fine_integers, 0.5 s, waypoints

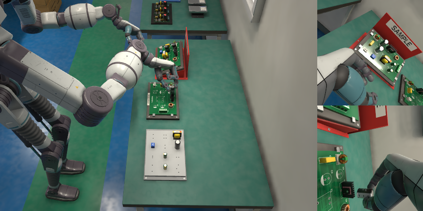R 704 72 113, 40 -59 -71, 85 52 4, 9, tips 22 36 153, 24 76 155, 9 56 79. L 492 426 101, 27 -87 -41, -78 -45 44, 30, tips 22 -33 153, 30 -83 154, 6 -83 154. Base. Camera 669 -1013 1122, -2 69 -73, 100 4 1
70447,7239,11280,11907,20826,-4404,943,2168,3617,15308,2355,7645,15485,908,5557,7899,49241,42648,10106,19513,-7861,8544,2969,2150,-3311,15342,2971,-8300,15447,598,-8339,15430,0,0,0

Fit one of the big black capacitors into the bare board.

70005,12741,9156,11856,20832,-4334,0,2258,4458,15120,2434,6907,15266,908,5480,7948,49227,42661,10102,19506,-7857,8552,3025,2120,-3252,15321,2967,-8257,15465,595,-8366,15403,6,-4,0
